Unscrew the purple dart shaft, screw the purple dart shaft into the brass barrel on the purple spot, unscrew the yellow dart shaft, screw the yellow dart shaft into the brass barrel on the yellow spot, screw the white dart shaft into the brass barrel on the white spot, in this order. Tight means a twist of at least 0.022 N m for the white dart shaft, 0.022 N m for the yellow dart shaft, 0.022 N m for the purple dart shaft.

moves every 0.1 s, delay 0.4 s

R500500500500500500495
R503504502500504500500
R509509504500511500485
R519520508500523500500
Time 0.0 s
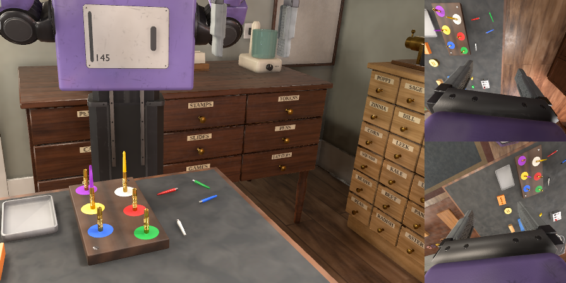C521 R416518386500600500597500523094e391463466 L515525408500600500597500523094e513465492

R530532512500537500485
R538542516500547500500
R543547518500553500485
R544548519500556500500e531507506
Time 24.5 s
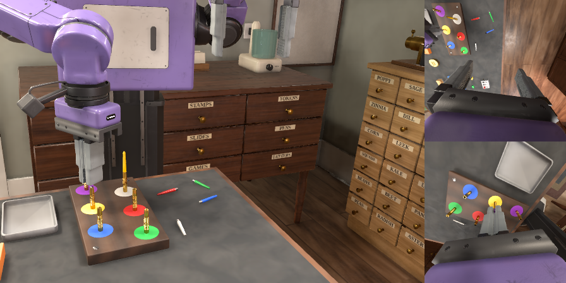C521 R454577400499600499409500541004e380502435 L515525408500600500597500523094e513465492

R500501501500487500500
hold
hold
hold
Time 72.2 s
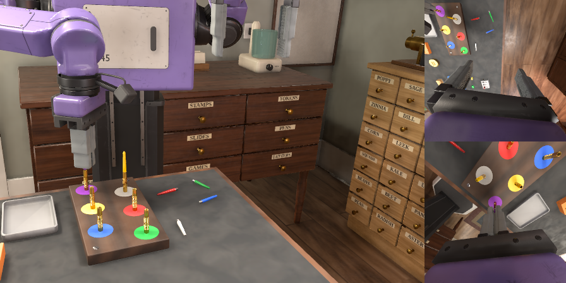C521 R446578416500600499481499402004e365517435 L515525408500600500597500523094e513465492

R500501501500572500500
R500501501500572500500e505479504
R500501501501571500500
R500501501501571500500e508481504
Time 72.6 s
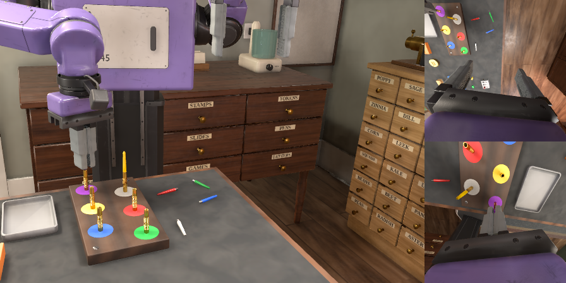C521 R446578416500600500417500445004e366511435 L515525408500600500597500523094e513465492

R500501501500571500500
R500500501500571500500e509478506
R500500501501571500500
R500500501501572500500e512477508
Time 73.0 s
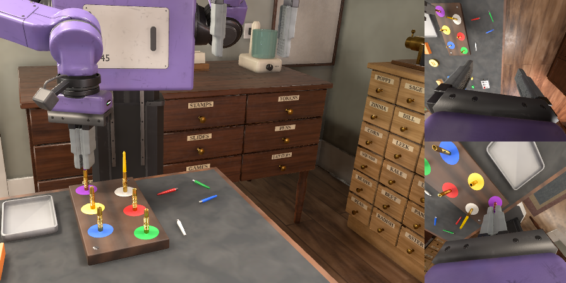C521 R446578416500600500405500531004e367503437 L515525408500600500597500523094e513465492

R500500501501572500500
R501500501500571501500e515476510
R501500501500571500500
R501500501501571500500
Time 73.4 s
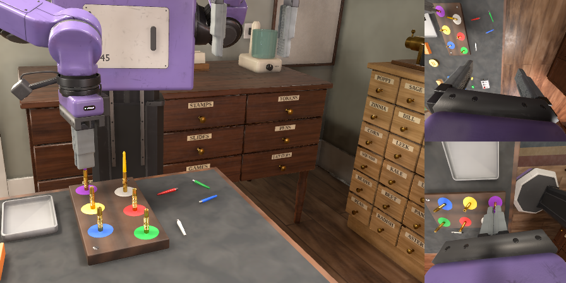C521 R446578416501600500464500593004e371494440 L515525408500600500597500523094e513465492

R500500501501571500500e519475515
R500500501501571500500
R500500501500571500500e522478517
R500500501500571500500
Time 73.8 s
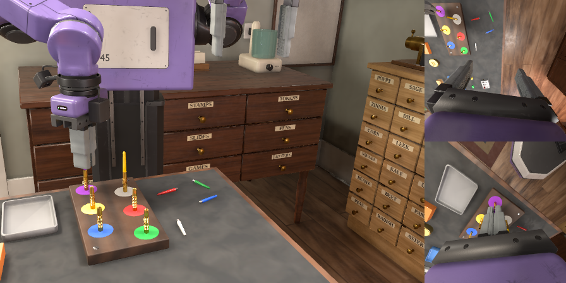C521 R446578416500600499551500586004e377485444 L515525408500600500597500523094e513465492

R500500501500572500500e526480519
R501500501500572500500
R501500501500567501500
R500500501500546500500
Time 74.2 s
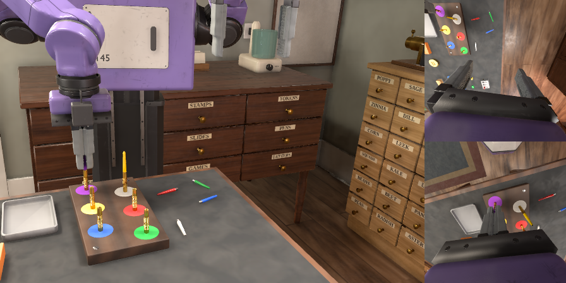C521 R446578416500600500597500525004e383478448 L515525408500600500597500523094e513465492

R500500501500522500500
hold
hold
hold
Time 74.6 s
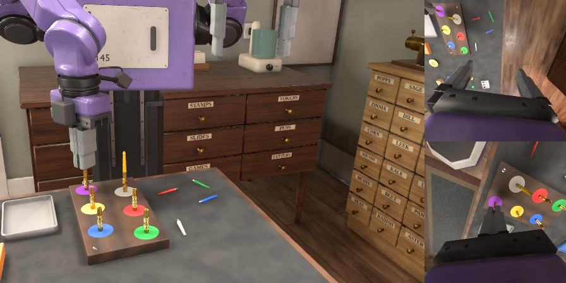C521 R446578416500600500574500433004e395470457 L515525408500600500597500523094e513465492

R500500501500500500512
hold
hold
hold
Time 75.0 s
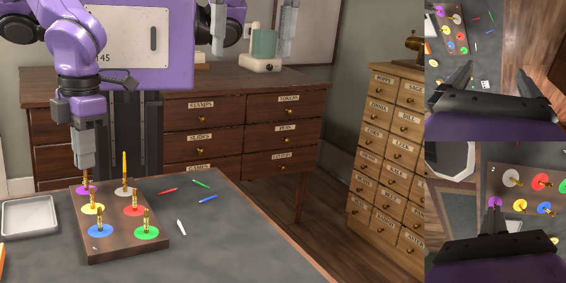C521 R446578416500600500567500425004e396470457 L515525408500600500597500523094e513465492

hold
hold
hold
hold
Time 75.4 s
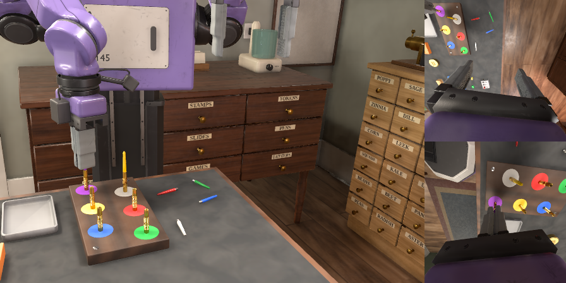C521 R446578416500600499567499425004e396470457 L515525408500600500597500523094e513465492

R500500500500496500500e495503496
R500500500500475500500e487507489
R500500500500451500500
R500500499500434500500e473517479
R500500500500430500500
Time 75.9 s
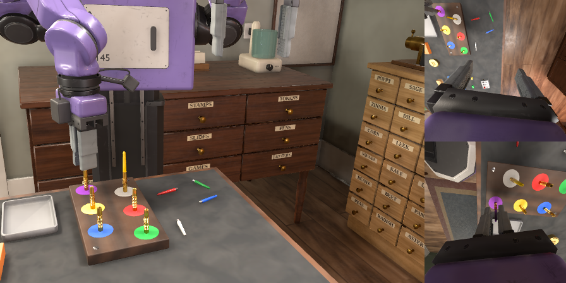C521 R446578416500600500567500425016e396470457 L515525408500600500597500523094e513465492

R500500500500429500500e473523479
R500500500500429500500
R500500500500429500500e477525481
R500500500500429500500
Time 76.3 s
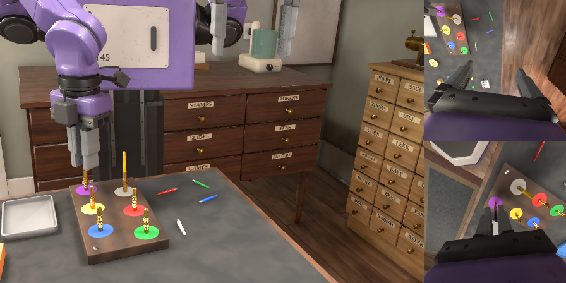C521 R446578417500600500597500477016e387475451 L515525408500600500597500523094e513465492

R500500500500429500500e481526485
R500500500500429500500
R500500500499429500500e484527488
R500500500499429500500
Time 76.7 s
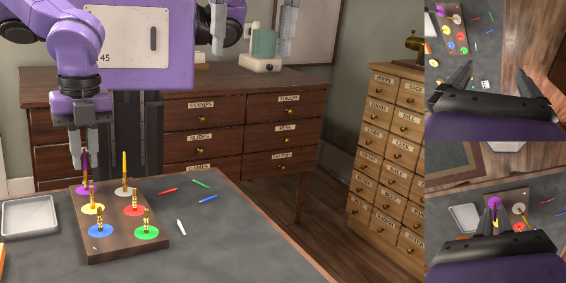C521 R447578417500600500579500561016e378484444 L515525408500600500597500523094e513465492

R500501500500429500500e487526490
R500500500500429500500
R500500500500429500500e490525492
R500500500500429500500
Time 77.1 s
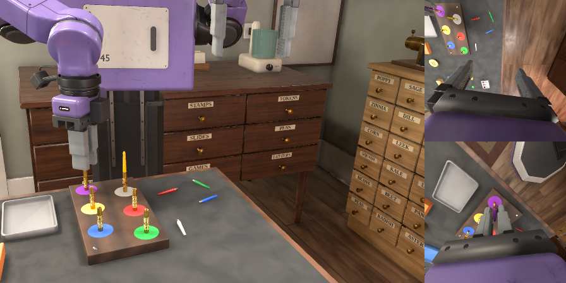C521 R447578416500600500513500599016e373491441 L515525408500600500597500523094e513465492

R500500501500429500500e492523494
R500500500500429500500
R500500500500429500500e494523495
R500501500500429500500
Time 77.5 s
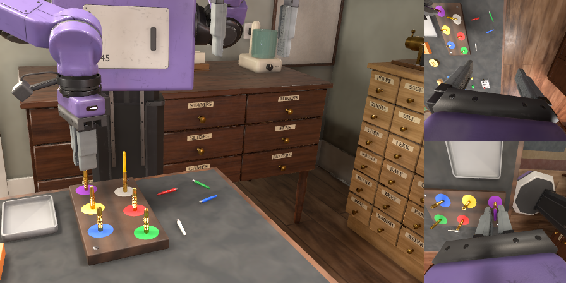C521 R447578416500600500423500564016e368502437 L515525408500600500597500523094e513465492

R500501500500429500500
R500500500500429499500e497522497
R500500500500429499500
R500500500500433500484
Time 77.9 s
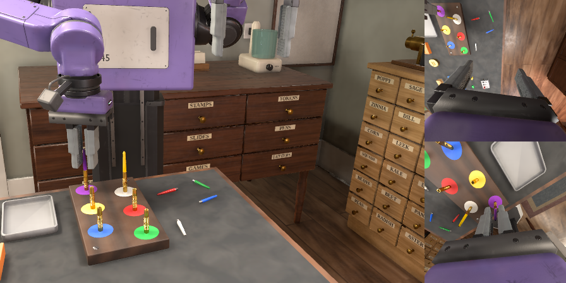C521 R447578416500600500400500491016e367508436 L515525408500600500597500523094e513465492

R500500501500453500500e499513499
R500500501500477500500
hold
R500500501500504500500
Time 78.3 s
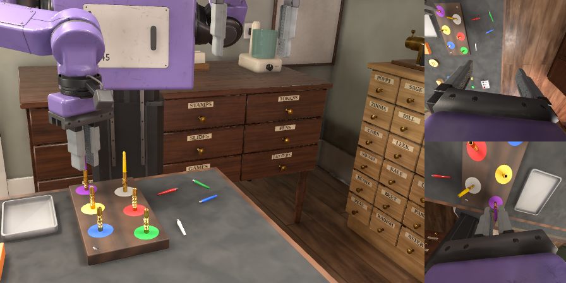C521 R447578416500600500454500411014e365517435 L515525408500600500597500523094e513464492

R500500501500525500500
R500500501500549500500e501488501
R500500501500565500500
R500501501500570500500
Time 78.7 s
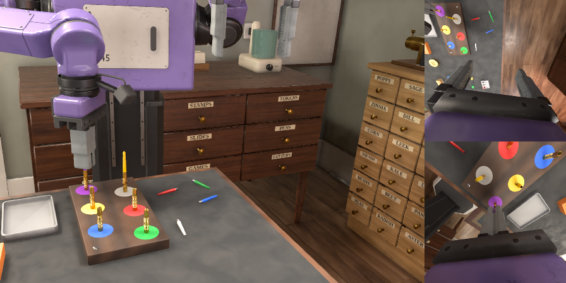C521 R446578416500600500483500401004e365519435 L515525408500600500597500523094e513465492

R500501501500571500500e504478503
R500501501500572500500
R500500501501572500500e505482503
R500500501501571500500
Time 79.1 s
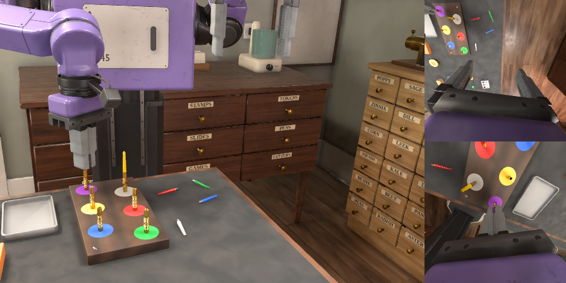C521 R446578416500600500431500428004e365513435 L515525408500600500597500523094e513465492

R500500501501571500500
R500500501500571500500e508477506
R500500501500572500500
R500500501500571500500e510478507
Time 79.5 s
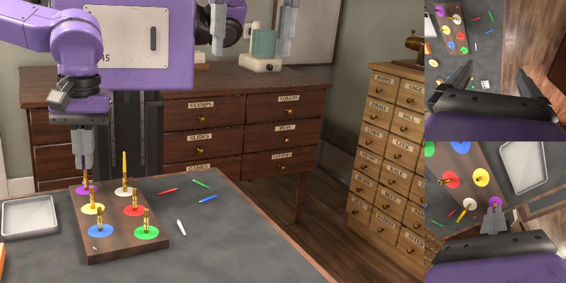C521 R446578416500600499400500498004e366507436 L515525408500600500597500523094e513465492

R500500501501571500500
R500500501501571500500e513477508
R501500501501572500500
R501500501501571500500e516476511
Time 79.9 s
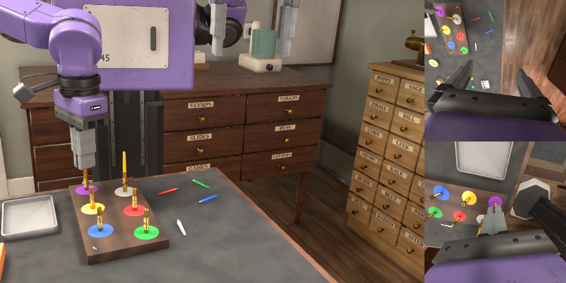C521 R446578416500600499436501577004e369499438 L515525408500600500597500523094e513465492

R501500501501571500500
R500500501500571500500e518477514
R500500501500571501500
R500500501500571500500e522478516
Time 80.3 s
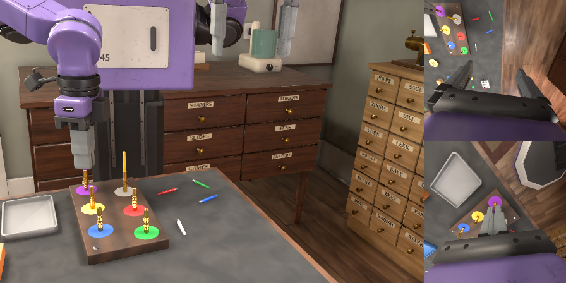C521 R446578416500600500531500595004e375488442 L515525408500600500597500523094e513465492

R500500501501571500500
R500500501500571500500
R500500501500571500500e528481521
R500500501500567500500
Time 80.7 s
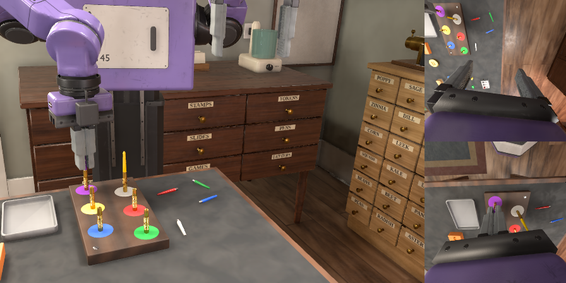C521 R446578416500600500589500546004e380481446 L515525408500600500597500523094e513465492

R500500501500547500500
hold
hold
hold
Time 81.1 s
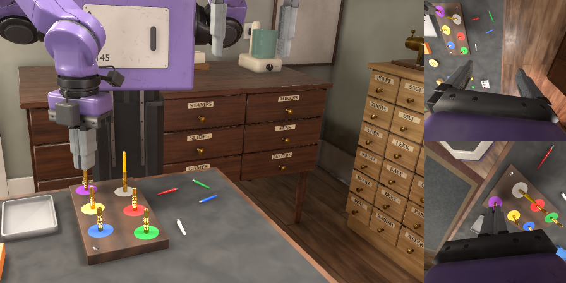C521 R446579416500600500591500459004e390473453 L515525408500600500597500523094e513465492

R500500501501500500512
hold
R500500500500500500500
hold
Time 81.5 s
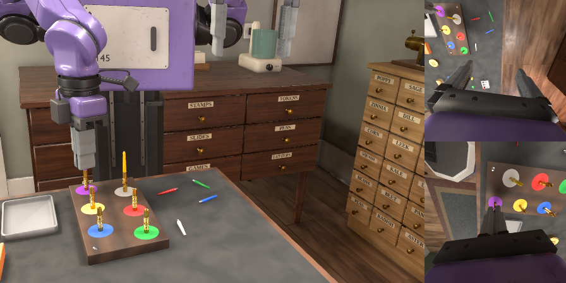C521 R446579416500600499567500425004e395470457 L515525408500600500597500523094e513465492

R500500500500495500500
R500500500500475500500e488506491
R500500500500451500500
R500500500500435500500e473517479
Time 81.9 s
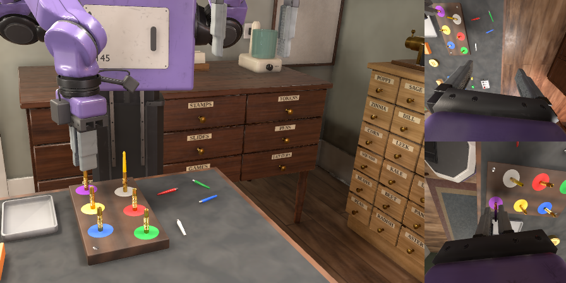C521 R446579416500600500566500425016e395471456 L515525408500600500597500523094e513465492

R500500500500429500500
R500500500500429500500e473522479
R500500500500429500500
R500500500500429500500e477525482
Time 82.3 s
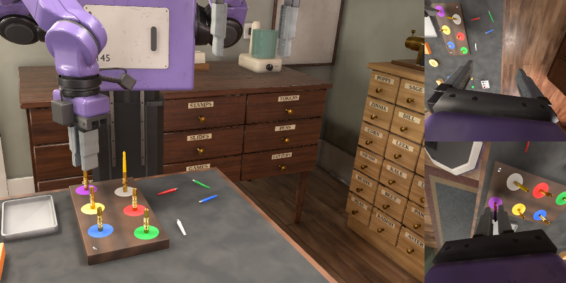C521 R446579416500600500590500455016e389474452 L515525408500600500597500523094e513465492

R500500500500429500500
R500500500500429500500e481527485
R500500500500429500500
R500500500500429500500e484526488
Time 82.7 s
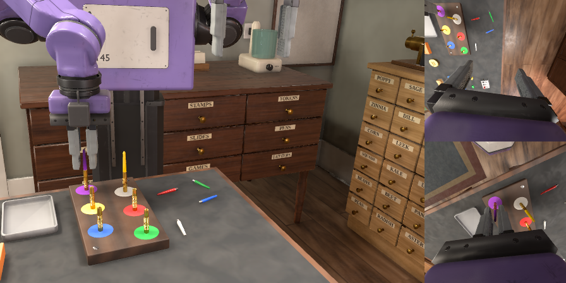C521 R446579416500600500595500532016e381480447 L515525408500600500597500523094e513465492

R500500500500429500500
R500500500500429500500e488526490
R500500500500429500500
R500501500500429500500
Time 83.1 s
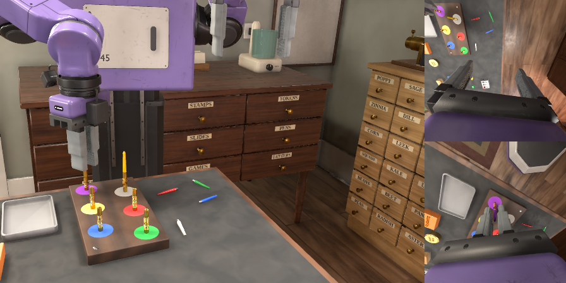C521 R446579416500600500534500594016e374489442 L515525408500600500597500523094e513465492

R500500500500429499500e491523494
R500500501500429499500
R500500500500429499500e492524495
R500501500499429500500
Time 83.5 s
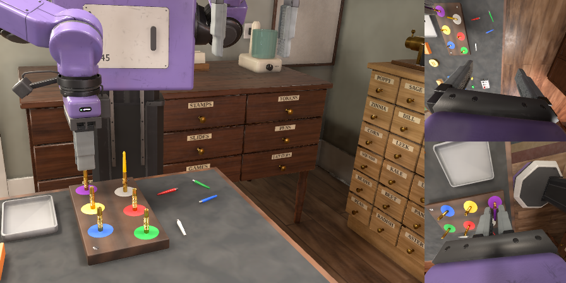C521 R446578416500600500439499579016e369500438 L515525408500600500597500523094e513465492

R500501500499429500500e495522496
R500500501499429500500
R500500501500428500500e495524497
R500500500500428500500
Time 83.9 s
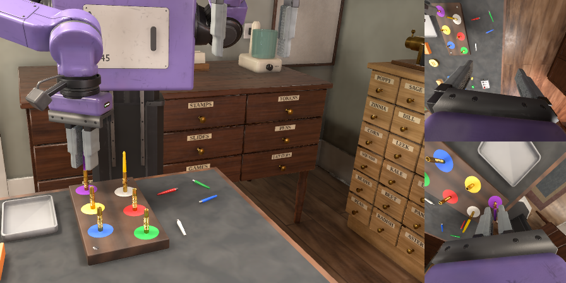C521 R446578416500600501400500502016e366508436 L515525408500600500597500523094e513465492

R500500500500433500484
R500500500500454500500
hold
R500500501500494500500
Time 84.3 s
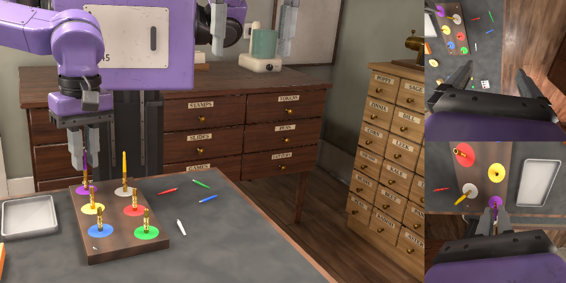C521 R447579417500600500436500423016e365516435 L515525408500600500597500523094e513465492

R500500501500503500500e499503500
R500500501500525500500e501497500
R500501501501549500500
R500501501501566500500
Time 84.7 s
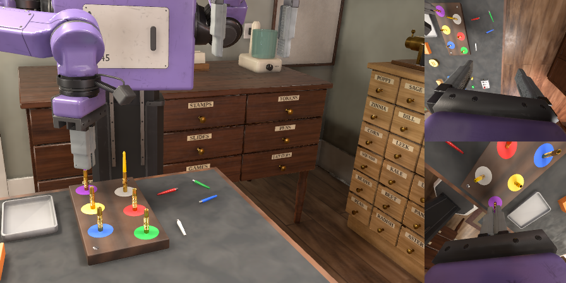C521 R446578416500600500483500402004e365518435 L515525408500600500597500523094e513465492

R500501501500571500500e504480502
R500501501500571500500
R500501501500571500500e504481503
R500501501501571500500
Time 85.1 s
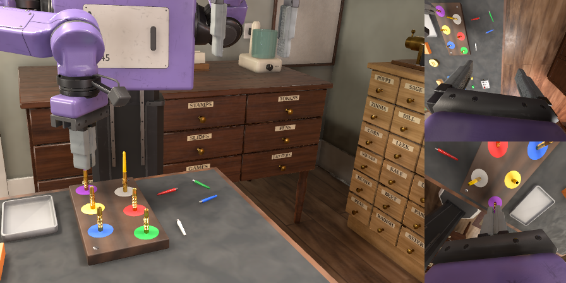C521 R446578416500600500458500409004e365517435 L515525408500600500597500523094e513465492

R500501501501572500500e507479504
R500500501501572500500
R500500501500571500500e508479505
R500500501501571501500
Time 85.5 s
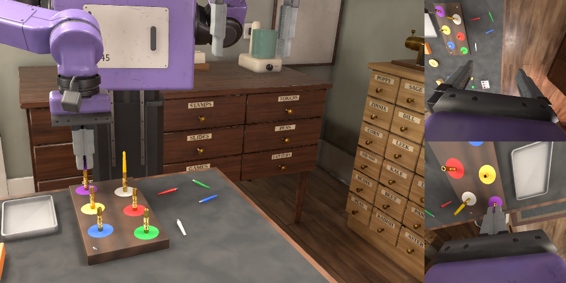C521 R446579416501600499401500486004e366508436 L515525408500600500597500523094e513465492

R500500501501571501500e510479506
R500500501501571500500
R500500501500571500500e511477509
R500500501500571500500
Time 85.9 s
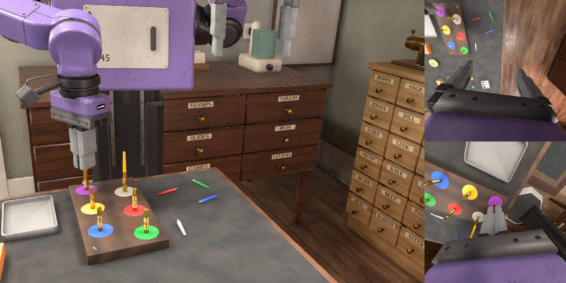C521 R446579416500600499428501569004e369499438 L515525408500600500597500523094e513465492

R500500501500572500500e515476511
R500500501500572500500
R500500501501572500500e519476513
R500500501501571500500
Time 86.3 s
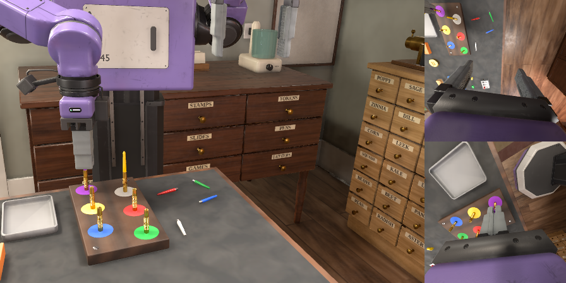C521 R446579416500600500509500600004e373491441 L515525408500600500597500523094e513465492

R501500501501571500500e522477516
R501500501500571500500
R501500500500571500500e525480519
R500500500500571500500
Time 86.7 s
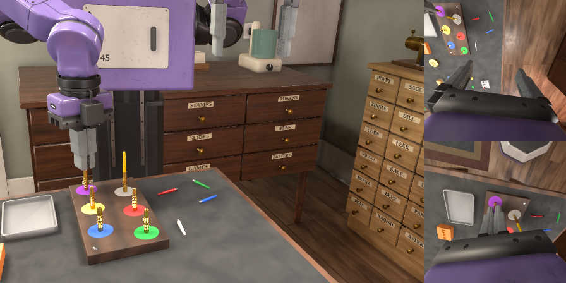C521 R446579416500600500584500555004e380482446 L515525408500600500597500523094e513465492

R500500500500567501500e526484520
R500500500500547501500
hold
hold
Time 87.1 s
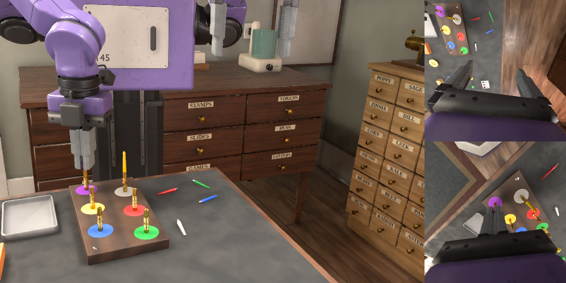C521 R446579416500600500595500469004e389474452 L515525408500600500597500523094e513465492

hold
hold
R499500500499500500520 L507500504
R499499500 L515500508
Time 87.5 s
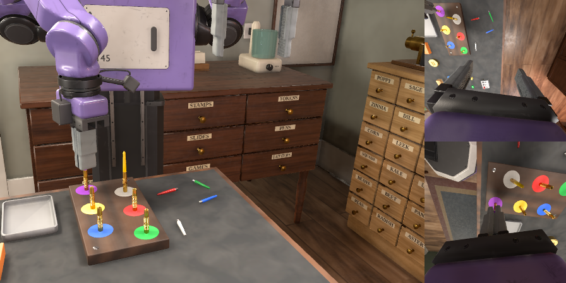C521 R447579416500600500567500426004e394471456 L515525408500600500597500523094e513465492

R499494500 L529500514
R501486500500500500500 L537500518
R502475500500501500500 L537500517
R505467500500503500500 L528500513
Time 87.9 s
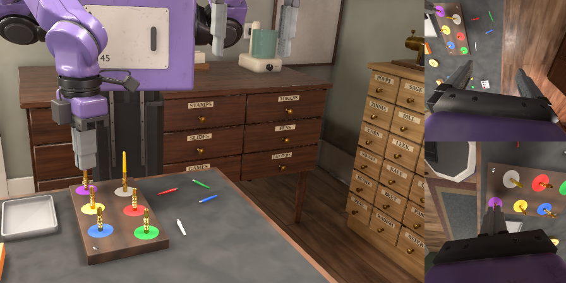C521 R446579416500600500567500426021e394471456 L516525409500600500597500523094e514464493

R513469501500509500500 L515499507
R522478501501516500500e515496508
R533492502501523500500e529502505
R539501501501527500500e536507503
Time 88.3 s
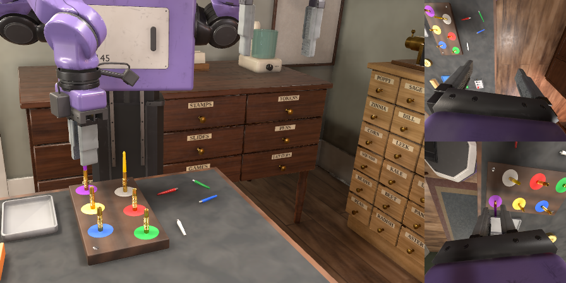C521 R447573416500600500566500425024e392468459 L529525414500600500597500523094e520463498

R535505501500524500500e534508504
R525504501500517500500e525506503
R513502501499509500500e513503502
Re505501500
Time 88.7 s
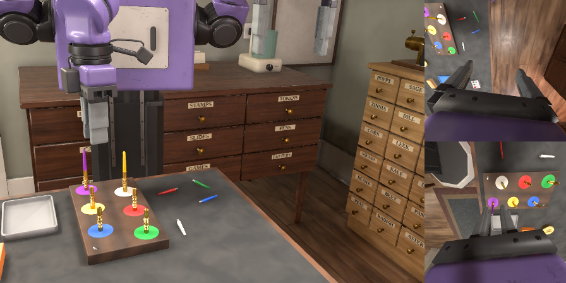C521 R455566417500600500549500413024e401468461 L531525415500600500597500523094e520462498

hold
hold
hold
hold
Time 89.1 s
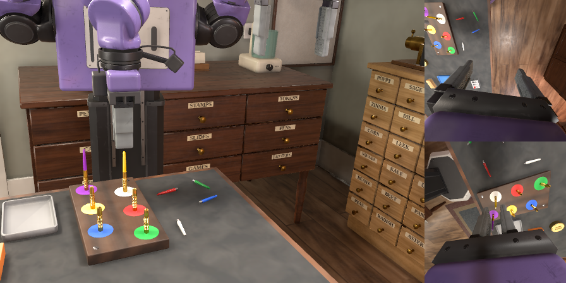C521 R464567417500600500530500405024e408470462 L531525415500600500597500523094e520462498

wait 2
R500504500500501500497
R500509500500502500494
R500517500500504500500
R500522500500506500500
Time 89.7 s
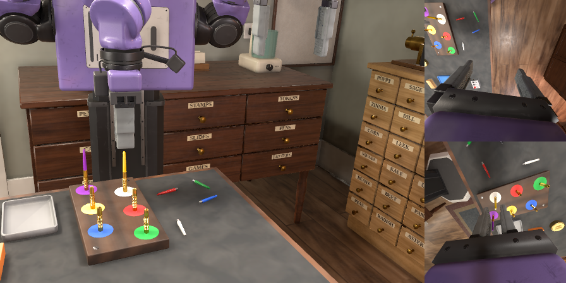C521 R464567417500600500530500405024e408469462 L531525415500600500597500523094e520462498

R500524500501506500500
R500522500500505500500
R500515500500503499500
R499509501500501500497
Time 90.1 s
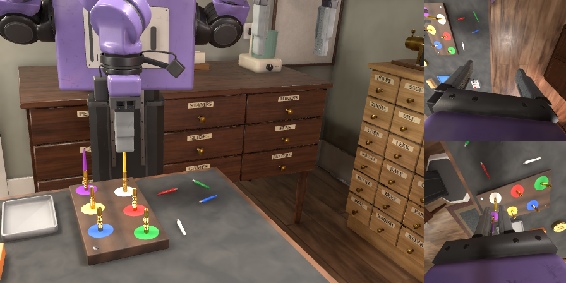C521 R464571416500600500527500404018e410471461 L531525415500600500597500523094e520462498

hold
R500501500500500500485
R500500500
hold
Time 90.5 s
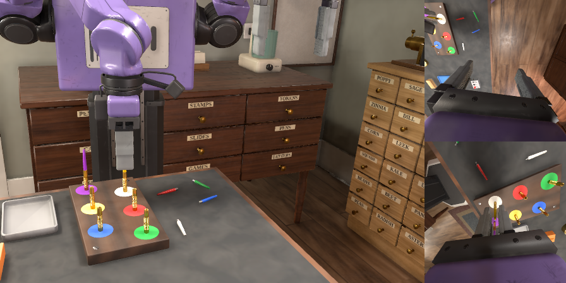C521 R464578416500600500522500402018e412473459 L531525415500600500597500523094e520462498

hold
R500500501500496500500
R500500501500475500500
R500500501500451500500e482507483
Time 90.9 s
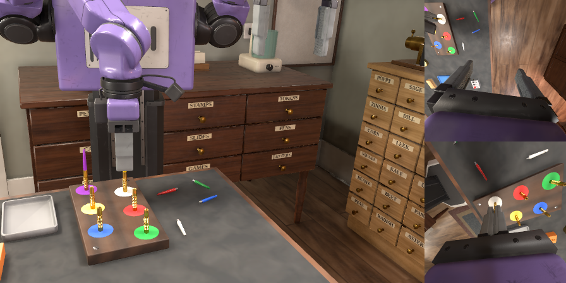C521 R464579416500600500522500402004e412474459 L531525415500600500597500523094e520462498

R500500501500435500500
R500500501501430500500
R500500501501429500500e474516474
R500500501501428500500
